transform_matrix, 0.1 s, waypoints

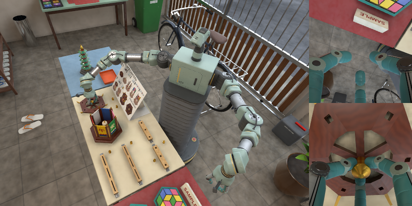R 364 -687 33, -1 0 -100, -93 -37 1, 15, tips 0 -15 145, 14 8 145, -14 8 145. L 629 368 306, 0 0 -100, 28 -96 0, 34, tips 0 25 147, 22 -13 147, -21 -13 147. Base. Camera 1066 175 1241, -60 -25 -76, -46 89 7
right matrix: 0.365 -0.931 -0.007 0.364 -0.931 -0.365 0.001 -0.687 -0.003 0.006 -1.000 0.033; gripper: 0.015; thumb: 0.000 -0.015 0.145; index: 0.014 0.008 0.145; middle: -0.014 0.008 0.145
left matrix: 0.960 0.281 -0.001 0.629 0.281 -0.960 0.003 0.368 0.000 -0.003 -1.000 0.306; gripper: 0.034; thumb: 0.000 0.025 0.147; index: 0.022 -0.013 0.147; middle: -0.021 -0.013 0.147
base: 0.000 0.000 0.000

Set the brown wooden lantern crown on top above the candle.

right matrix: 0.372 -0.928 -0.005 0.366 -0.928 -0.372 0.004 -0.686 -0.006 0.003 -1.000 0.036; gripper: 0.000; thumb: 0.000 0.007 0.132; index: -0.014 -0.008 0.123; middle: 0.015 -0.008 0.123
left matrix: 0.960 0.281 0.003 0.628 0.281 -0.960 -0.002 0.368 0.002 0.003 -1.000 0.306; index: 0.022 -0.012 0.147
